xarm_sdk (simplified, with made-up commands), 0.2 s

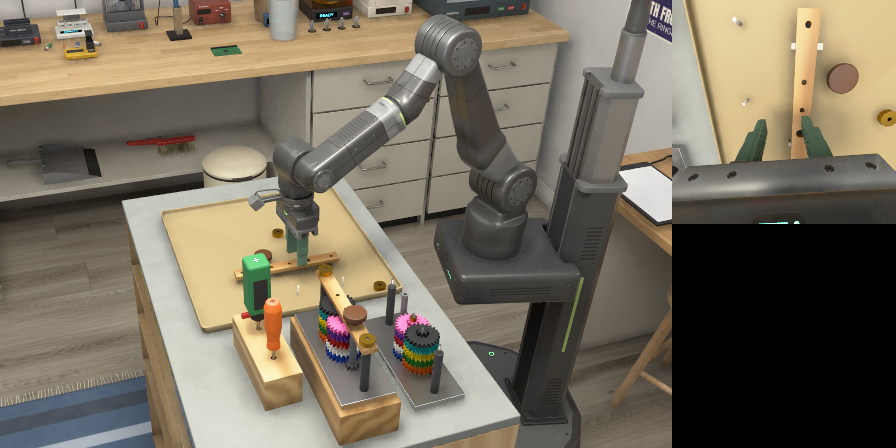R 535 190 69, -1 1 -100, 33 -94 -1, 42. Base. Camera 657 1629 1084, -12 -83 -55, -99 12 3
arm.set_servo_cartesian([534.8, 189.7, 68.8, -179.6, 0.2, 19.3])
arm.set_gripper_position(327)
base.move(0.0, 0.0, 0.0)

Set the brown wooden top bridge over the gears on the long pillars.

arm.set_servo_cartesian([549.5, 168.5, 57.7, -179.9, -0.2, 14.3])
base.move(0.0, 0.1, 0.0)
